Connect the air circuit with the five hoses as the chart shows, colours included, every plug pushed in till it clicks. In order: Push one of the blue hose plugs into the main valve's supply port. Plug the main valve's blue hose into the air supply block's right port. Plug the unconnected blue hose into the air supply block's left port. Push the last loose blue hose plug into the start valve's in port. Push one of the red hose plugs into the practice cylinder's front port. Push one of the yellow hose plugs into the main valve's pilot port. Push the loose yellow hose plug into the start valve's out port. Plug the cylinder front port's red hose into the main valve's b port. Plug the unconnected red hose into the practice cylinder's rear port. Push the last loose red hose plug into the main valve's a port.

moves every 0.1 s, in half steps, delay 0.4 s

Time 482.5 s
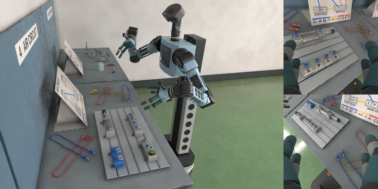C526 R475605624480559422415530544111t519434631i519566631m481566631r481434631e491634711 L513630505419543539529472592112t519566631i519434631m481434631r481566631e602645533

R501500503 L501498503
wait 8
Rt500501500i500499500m500499500r500501500
Rt500512500i500488500m500488500r500512500
hold
Rt500511499i500489499m500489499r500511499
Rt500511499i500490499m500490499r500510499
Rt500512496i500489498m500489498r500511498
Rt500513489i500488492m500488492r500512492
Rt500517483i500485486m500485486r500515486
Rt500514485i500484483m500484483r500516483
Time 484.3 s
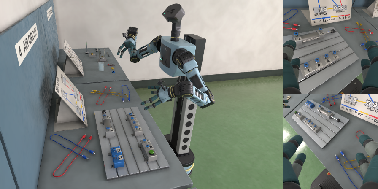C526 R475605624480559422415530544091t519446631i519554631m481554631r481446631e491634711 L513630505419543539529472592112t519566631i519434631m481434631r481566631e602645533

Rt500510489i500487486m500487486r500513486
Rt500507494i500491490m500491490r500509490
Rt500502497i500493494m500493494r500507494
Rt500503499i500498498m500498498r500502498
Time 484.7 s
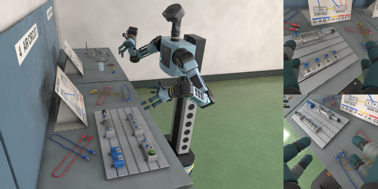C526 R475605624480559422415530544059t519464621i519540625m481540625r481460625e491634711 L513630505419543539529472592112t519566631i519434631m481434631r481566631e602645533

Rt500501500
Rt500504499i500497499m500497499r500503499
Rt500501500i500500499m500500499r500500499
Rt500502499i500497498m500497498r500503498
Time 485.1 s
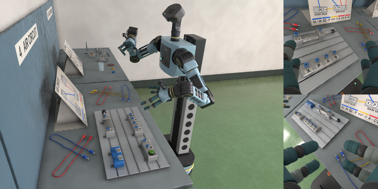C526 R475605624480559422415530544033t519475610i519526610m481526610r481474610e491634711 L513630505419543539529472592112t519566631i519434631m481434631r481566631e602645533

Rt500499500i500499500m500499500r500501500
hold
Ri500500501m500500501r500500501
hold
hold
hold
R503498504
R504498505
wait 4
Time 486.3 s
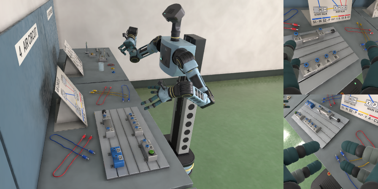C526 R475605624480559422415530544029t519477609i519523609m481523609r481477609e491634711 L513630505419543539529472592112t519566631i519434631m481434631r481566631e602645533

R501502498500498500500
R498514486499488502500e504504502
R496538464498474504500e510508507
R491570437495458509500e515512510
R485608419492448512500e521518515
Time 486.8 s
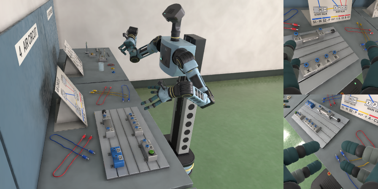C526 R476605624480559422415530544029t519477609i519523609m481523609r481477609e491634712 L513630505419543539529472592112t519566631i519434631m481434631r481566631e602645533

R483646410486444518500e527522518
R482686417483450520500e534524522
R484714434482460527500e537524525
R490730459485472530500e538522526
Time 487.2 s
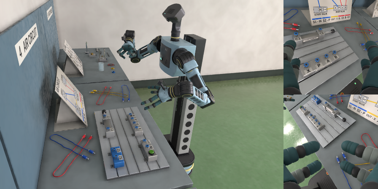C526 R475612617492558419408528529029t519477609i519523609m481523609r481477609e492635712 L513630505419543539529472592112t519566631i519434631m481434631r481566631e602645533

R496726487490482533500e535518524
R504696506496490529500e529514522
R505646516499496524500e522508518
R506584514
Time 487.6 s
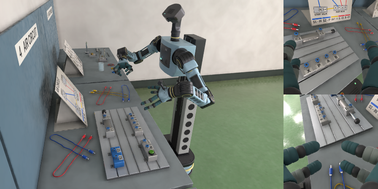C526 R472642602510551415402518499029t519477609i519523609m481523609r481477609e496639715 L513630505419544539529472592112t519566631i519434631m481434631r481566631e602645533

R504538509
hold
R501502503
hold
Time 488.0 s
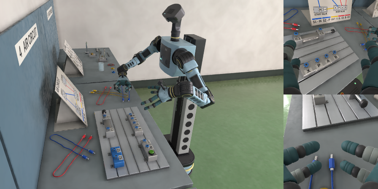C526 R472674603507549413400501492029t519477609i519523609m481523609r481477609e502642719 L513630505419544539529472592112t519566631i519434631m481434631r481566631e602645533

hold
R501508494502498501500t500505500i500495500m500495500r500505500
R501520485
R502532479t500505500i500495500m500495500r500505500
R501536480499498502500t500502499i500496498m500496498r500504498
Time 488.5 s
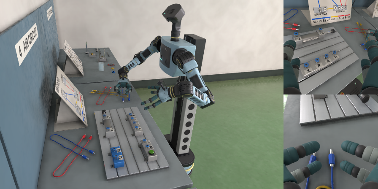C526 R472676603507550414400500493029t519477609i519523609m481523609r481477609e502642719 L513630505419543539529472592112t519566631i519434631m481434631r481566631e602645533

R502534487t500500501i500499500m500499500r500501500
R501528494t500500501
R496518498500500500500
R491510500t500501500
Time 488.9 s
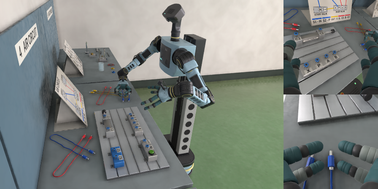C526 R472680600507550414400500491018t519483609i519517609m481517609r481483609e502644715 L513630505419544539529472592112t519566631i519434631m481434631r481566631e602645533

R484504501
R481504502
R484504501
R488506501
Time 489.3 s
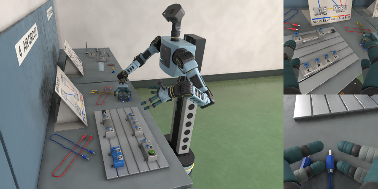C526 R472684599508550414400500491018t519483610i519517609m481517609r481483609e503646713 L513630505419544539529472592112t519566631i519434631m481434631r481566631e602645533

R495506502
R497506501
hold
R501504503
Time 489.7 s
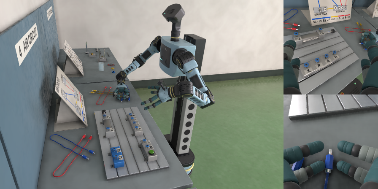C526 R469685598508550414400500491018t519483609i519517609m481517609r481483609e502646712 L513630505419543539529472592112t519566631i519434631m481434631r481566631e602645533

hold
Rt500505500i500495500m500495500r500505500
hold
Rt500505500i500495500m500495500
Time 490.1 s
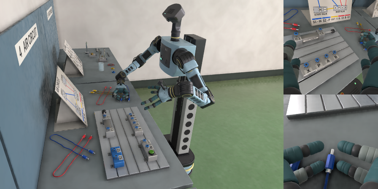C526 R468686598508550414400500491018t519483609i519517609m481517609r481483609e502646711 L513630505419543539529472592112t519566631i519434631m481434631r481566631e602645533

Rt500505500i500495500m500495500
Rt500505500i500495500m500501500r500499500
Rt500505500i500495500m500501500
Rt500505500i500495500
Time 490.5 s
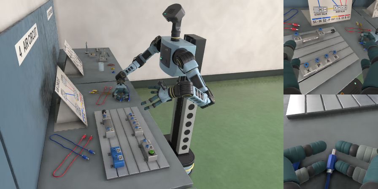C526 R468686598508550414400500491008t519488609i519513609m481514609r481486609e502646711 L513630505419543539529472592112t519566631i519434631m481434631r481566631e602645533

Rt500501500i500500499m500499500r500501500
Rt500502498i500497497m500495498r500505498
Rt500505495i500492493m500490494r500510494
Rt500508492i500487488m500485489r500515489
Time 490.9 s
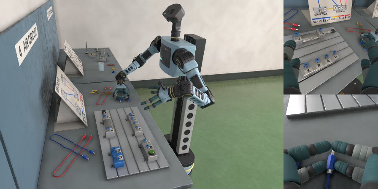C526 R468686598508550414400500491000t519494610i519508609m481513609r481486609e502646711 L513630505419543539529472592112t519566631i519434631m481434631r481566631e602645533

Ri500487489m500486489
hold
Ri500489491
hold
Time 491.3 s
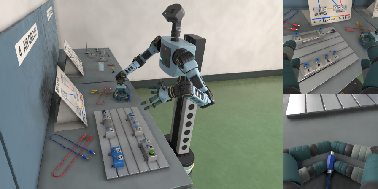C526 R468686598508550414400500491000t519495608i519506607m481512608r481488608e502646711 L513630505419543539529472592112t519566631i519434631m481434631r481566631e602645533

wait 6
R504484502504496500500
R504466500511490501500
R504438497519480503500
R505424496525474504500
R504414493529470506500
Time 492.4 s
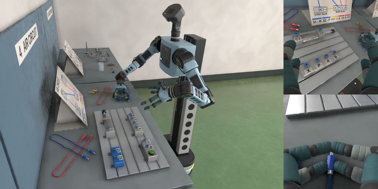C526 R468686598508550414400499491000t519496607i519506607m481511608r481488607e502646711 L513630505419543539529472592112t519566631i519434631m481434631r481566631e602645533

R505414491528468507500
R504420488529468508500
R505426487529468510500
R503432486530468511500e446440434
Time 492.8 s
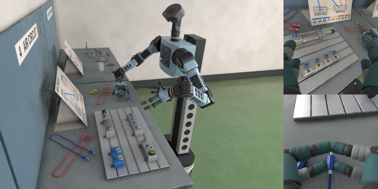C526 R469677598516560421402499480000t519496607i519506607m481511608r481488607e494640709 L513630505419543539529472592112t519566631i519434631m481434631r481566631e602645533

R502436483529468513500
R502444483529468514500
R501448480526468515500
R501456480526468515500
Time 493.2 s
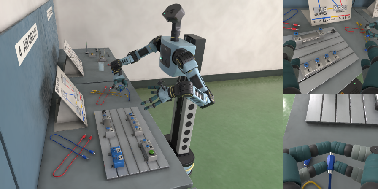C526 R469664596525573436407499463000t519496607i519506607m481511608r481488607e485632700 L513630505419544539529472592112t519566631i519434631m481434631r481566631e602645533

R500464482521472515500
R502476487516480513500
hold
L503498504
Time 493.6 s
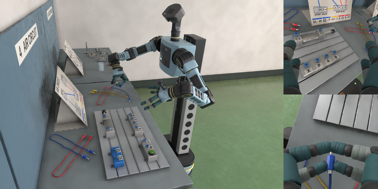C526 R470656593529583452415500448000t519496607i519506607m481511608r481488607e480624691 L513630505419544539529472592112t519566631i519434631m481434631r481566631e602645533

hold
hold
hold
B500501501
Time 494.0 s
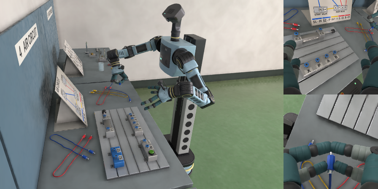C526 R469651591528589465423500437000t519496607i519506607m481511608r481488607e477618682 L513630505419543539529472592112t519566631i519434631m481434631r481566631e602645533

B500507508
B501520522
B501534538
B500545550
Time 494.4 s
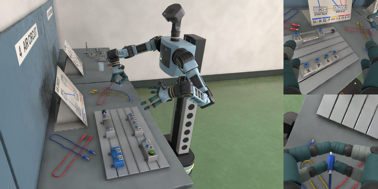C526 R469651591528589465423500437000t519496607i519506607m481511608r481488607e477618682 L513630505419543539529472592112t519566631i519434631m481434631r481566631e602645533

B499552557
B499553559
B500550556
B500542547
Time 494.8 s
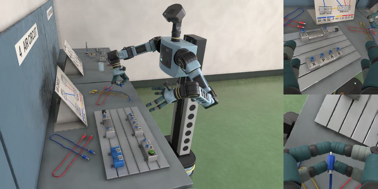C526 R473651580531589466426499432000t519496607i519506607m481511608r481488607e476618669 L522629497417544534523472593112t519566631i519434631m481434631r481566631e610645528

B500530534
B500515518
R496498510499500499500
hold
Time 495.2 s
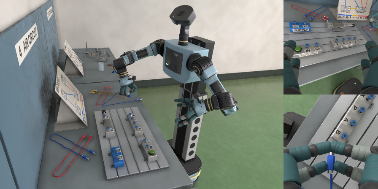C526 R491651541535589472438500421000t519496607i519506607m481511608r481488607e478618632 L553631467412543520508471596112t519566631i519434631m481434631r481566631e633645515

hold
hold
hold
hold
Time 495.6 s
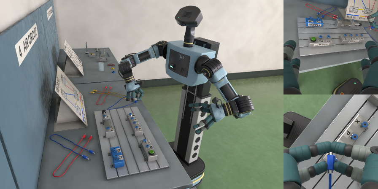C526 R499651529537589474444500417000t519496607i519506607m481511608r481488607e481618619 L565630459411543514502472596112t519566631i519434631m481434631r481566631e643645511

hold
hold
hold
hold
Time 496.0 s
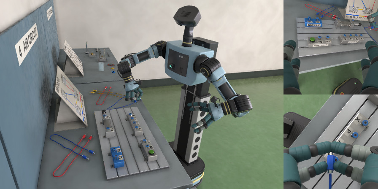C526 R499651529537589474444500417000t519496607i519506607m481511608r481488607e481618618 L565630459411543514502472596112t519566631i519434631m481434631r481566631e643645511

hold
hold
R501490496506490508500
R504482487510480518500
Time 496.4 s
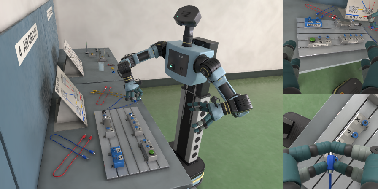C526 R499651529537589474443500418000t519496607i519506607m481511608r481488607e481618619 L565630459411544514502472596112t519566631i519434631m481434631r481566631e643645511

R505478477514470526500
R508478474514466529500
R505484474514464532500
R503488476512464534500
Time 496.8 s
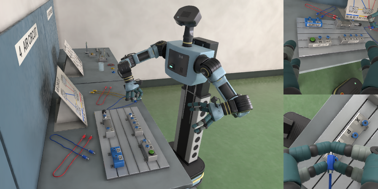C526 R499651529537589475444500417000t519496607i519506607m481511608r481488607e481617618 L565630459411543514502472596112t519566631i519434631m481434631r481566631e643645511

R504494476511464532500
R502498474510466534500
R504502476507466534500
R502506474505466535500
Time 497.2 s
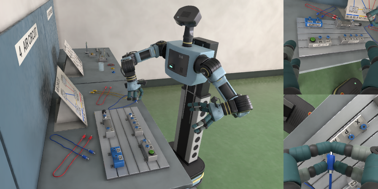C526 R499648524524597490463500407000t519496607i519506607m481511608r481488607e485608604 L565630459411543514502472596112t519566631i519434631m481434631r481566631e643645511

R502512477502464535500
R501516479501464537500
R501520479500464535500
R499522480497464535500
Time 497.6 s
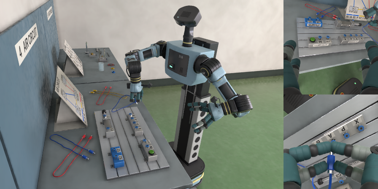C526 R499648520506600499483500401000t519496607i519506607m481511608r481488607e491603596 L565630459411544514502472596112t519566631i519434631m481434631r481566631e643645511

R499528483495464534500
R498530484494464536500
R498534487493464534500
R497536489491466533500e497500503
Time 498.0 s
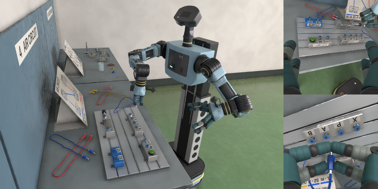C526 R499651516486599499504500400000t519496607i519506607m481511608r481488607e495601592 L565630459411544514502472596112t519566631i519434631m481434631r481566631e643645511

R497538492488466533500
R497540494487466532500
R497536497488468527500
R497530500491474522500
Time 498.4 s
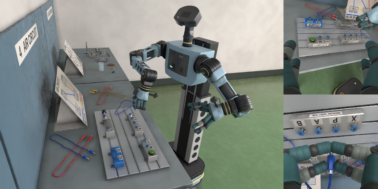C526 R498656513469595493522500403000t519496607i519506607m481511608r481488607e495602591 L565630459411543514502472596112t519566631i519434631m481434631r481566631e643645511

R497520503493484513500
R500510503
hold
hold
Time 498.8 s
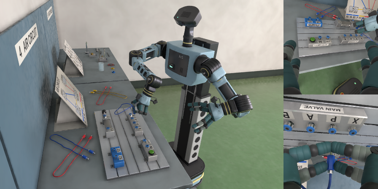C526 R497662511455587479541500409000t519496607i519506607m481511608r481488607e494603593 L565630459411543514502472596112t519566631i519434631m481434631r481566631e643645511

hold
R503506503501500501500
R504516501503500503500
R504528501
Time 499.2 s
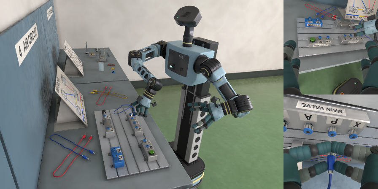C526 R496665510452583473548500412000t519496607i519506607m481511608r481488607e493604594 L565630459411543514502472596112t519566631i519434631m481434631r481566631e643645511

R503532500503500503500
R503528500
R501520501
R502516504
R502512504
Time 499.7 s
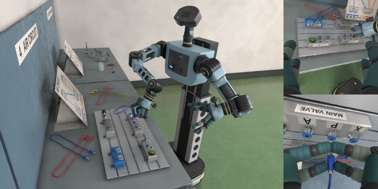C526 R497668510451583475548501412000t519496607i519506607m481511608r481488607e494605593 L565630459411543514502472596112t519566631i519434631m481434631r481566631e643645511

R500510503
R500508503
R500506503
hold
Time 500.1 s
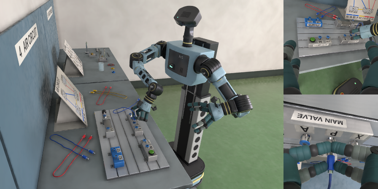C526 R497672510450583475548502412000t519496607i519506607m481511608r481488607e495607592 L565630459411543514502472596112t519566631i519434631m481434631r481566631e643645511

hold
hold
R500508503t500508493i500487489m500485488r500515488
R499518501m500485487
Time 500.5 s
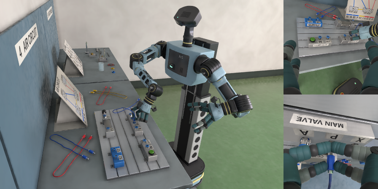C526 R497673510450583475548502412000t519496607i519506607m481511608r481488607e495608592 L565630459411543514502472596112t519566631i519434631m481434631r481566631e643645511

R499524501i500487488
R497528500
R496530502m500485488
R496532502
hold
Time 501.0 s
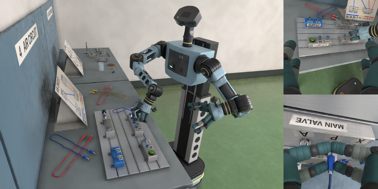C526 R497675510450583475548502412000t519496607i519505607m481511607r481488607e496609592 L565630459411543514502472596112t519566631i519434631m481434631r481566631e643645511

Rm500486490r500514491
R500510503
R502502504
R502494504
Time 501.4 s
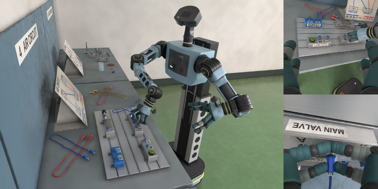C526 R496677510449582475548502412000t519496607i519505606m481511605r481489605e496610592 L565630459411543514502472596112t519566631i519434631m481434631r481566631e643645511

R503490506
R503490506m500485490
Rm500485489
Rr500515489
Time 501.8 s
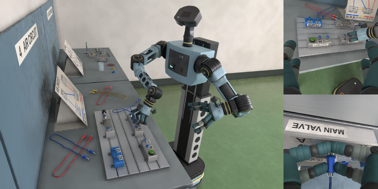C526 R496677510450583475548502412000t519496607i519505606m481511605r481489605e496610592 L565630459411543514502472596112t519566631i519434631m481434631r481566631e643645511

Rm500484487
Rr500515488
hold
R502498504
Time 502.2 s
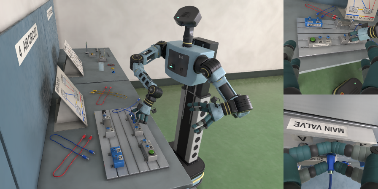C526 R497676510450583475548502412000t519496607i519505606m481511608r481488607e496610592 L565630459411544514502472596112t519566631i519434631m481434631r481566631e643645511

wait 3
Rt500507494i500488490m500485488r500514489
Rt500501497i500495495m500491493r500508494
Rt500491501i500507501m500501499r500498500
Rt500487502i500512502m500506501r500494501
R500498503i500512503m500507501r500493501
Rm500506501r500494501
Rm500503500r500498501
Rm500501500
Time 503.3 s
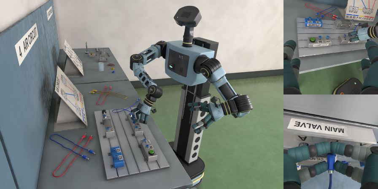C526 R497676510450583475548502412001t519491607i519508606m481513608r481487608e496610592 L565630459411543514502472596112t519566631i519434631m481434631r481566631e643645511

R504492507501498496500m500499500
R512472514505496489500
R521452528509494481500
R527440547515492473500
